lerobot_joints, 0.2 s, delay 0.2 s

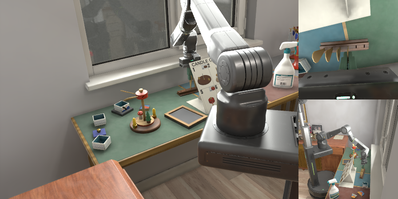R joints 58 73 47 0 59 -10, 365 -617 91, 0 0 -100, 74 67 0, 2. Torso joints 507. Base. Camera 30 753 645, 36 -83 -43, -93 -36 -9
{"j1.pos": 58.2, "j2.pos": 73.3, "j3.pos": 47.1, "j4.pos": 0.0, "j5.pos": 59.5, "j6.pos": -10.2, "grip.pos": 2, "t1.pos": 506.9, "forward.pos": 0.0, "left.pos": 0.0, "turn_left.pos": 0.0}

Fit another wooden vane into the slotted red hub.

{"j1.pos": 55.0, "j2.pos": 66.7, "j3.pos": 54.6, "j4.pos": -6.2, "j5.pos": 60.8, "j6.pos": -11.9, "grip.pos": 0, "t1.pos": 506.9, "forward.pos": -0.1, "left.pos": 0.1, "turn_left.pos": 0.0}
